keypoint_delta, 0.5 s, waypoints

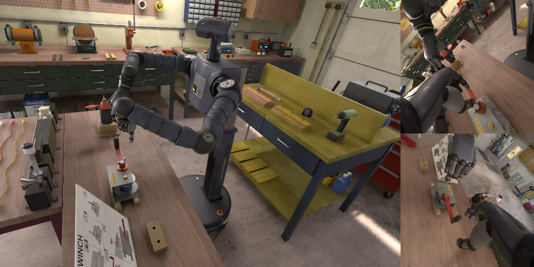R -326 558 957, 0 100 0, -32 0 -95, 60, tips 15 9 124, 23 84 126, 7 84 126, -10 40 66, -21 39 60. L -238 557 797, 0 100 0, 27 0 -96, 14, tips 15 -26 124, 15 -67 125, 7 -43 75, -10 -40 66, -22 -39 60. Base. Camera 821, 6 54 84, 99 -11 0

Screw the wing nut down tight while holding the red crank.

done
